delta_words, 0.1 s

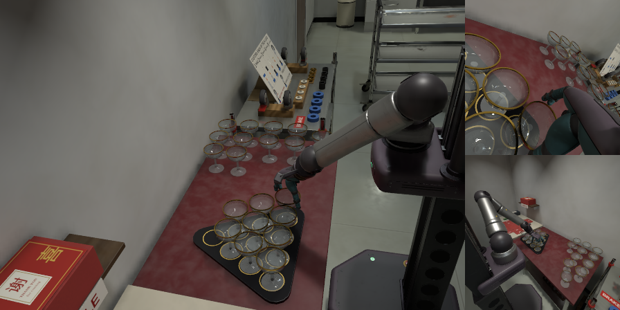R 106 844 990, 2 100 1, -48 0 88, 96, tips 15 -10 123, 24 104 125, 6 105 125, -10 41 65, -22 40 58. Base. Camera 960, -5 56 83, 100 9 0

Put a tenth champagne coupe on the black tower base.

R up 18 away 1t500500500i500500501m500501500r500500502l500500500
